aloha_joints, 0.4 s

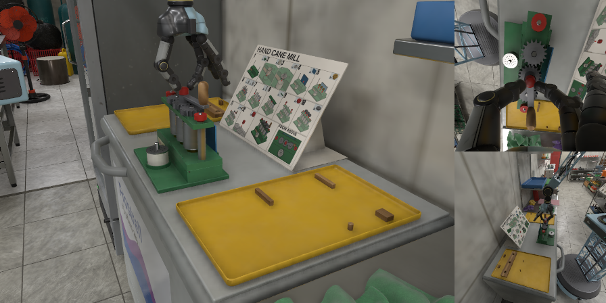R joints 26 20 1 128 -1 33 -8, 509 -205 1082, -1 0 -100, 97 -26 -1, 14, tips 0 -20 175, 30 111 168, 0 18 177, -30 102 173. Torso joints 630. Base. Camera -67 -924 1286, 65 65 -39, 70 -71 0
[0.446, 0.348, 0.022, 2.226, -0.020, 0.575, -0.147, 0.09, 0.000, -0.020, 0.175, 0.030, 0.111, 0.168, 0.000, 0.018, 0.177, -0.030, 0.102, 0.173, 0.630, 0.000, 0.000, 0.000]

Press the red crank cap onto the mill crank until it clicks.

[0.445, 0.348, 0.021, 2.226, -0.019, 0.575, -0.143, 0.11, 0.000, -0.021, 0.175, 0.030, 0.110, 0.169, 0.000, 0.019, 0.177, -0.030, 0.100, 0.173, 0.630, 0.000, 0.000, 0.000]
